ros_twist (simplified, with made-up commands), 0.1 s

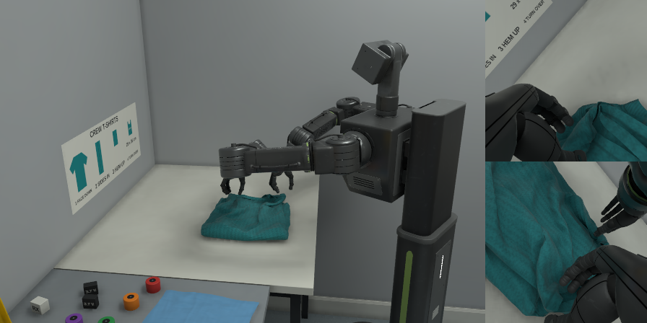R 421 34 77, -12 -13 -98, 69 70 -18, 36, tips 13 15 105, 18 64 105, 3 63 105, -10 64 102, -23 66 92. L 566 149 62, 4 1 -100, -93 -37 -4, 30, tips 13 -18 104, 17 -61 105, 3 -61 105, -10 -61 102, -23 -63 92. Base. Camera -593 1302 775, 65 -68 -34, -73 -69 -3

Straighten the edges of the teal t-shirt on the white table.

right_twist: {linear: {x: 0.000, y: 0.000, z: 0.000}, angular: {x: 0.00, y: 0.00, z: 0.00}}
right_gripper: {position: 0.036}
right_thumb: {thumb_x: 0.000, thumb_y: 0.000, thumb_z: 0.000}
right_index: {index_x: 0.000, index_y: 0.000, index_z: 0.000}
right_middle: {middle_x: 0.000, middle_y: 0.000, middle_z: 0.000}
right_ring: {ring_x: 0.000, ring_y: 0.000, ring_z: 0.000}
right_little: {little_x: 0.000, little_y: 0.000, little_z: 0.000}
left_twist: {linear: {x: 0.000, y: 0.000, z: 0.000}, angular: {x: 0.00, y: 0.00, z: 0.00}}
left_gripper: {position: 0.030}
left_thumb: {thumb_x: 0.000, thumb_y: 0.000, thumb_z: 0.000}
left_index: {index_x: 0.000, index_y: 0.000, index_z: 0.000}
left_middle: {middle_x: 0.000, middle_y: 0.000, middle_z: 0.000}
left_ring: {ring_x: 0.000, ring_y: 0.000, ring_z: 0.000}
left_little: {little_x: 0.000, little_y: 0.000, little_z: 0.000}
cmd_vel: {linear: {x: 0.000, y: 0.000}, angular: {z: 0.00}}
